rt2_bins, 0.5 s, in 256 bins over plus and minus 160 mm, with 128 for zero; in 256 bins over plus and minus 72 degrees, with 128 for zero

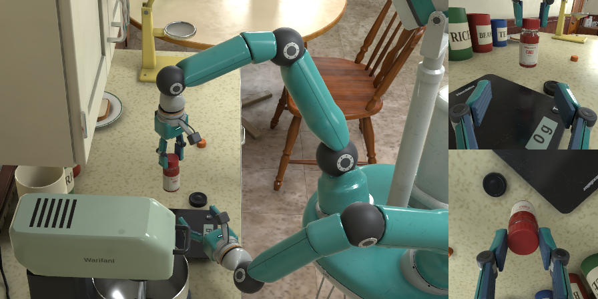R 400 -464 155, 0 -1 -100, 100 -4 0, 38. L 446 -314 87, -22 -98 -3, -98 22 0, 76. Camera 1358 641 1362, -56 -54 -63, -72 70 4

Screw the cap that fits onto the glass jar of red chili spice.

0 158 227 127 128 129 139 180 128 128 128 128 128 128 159
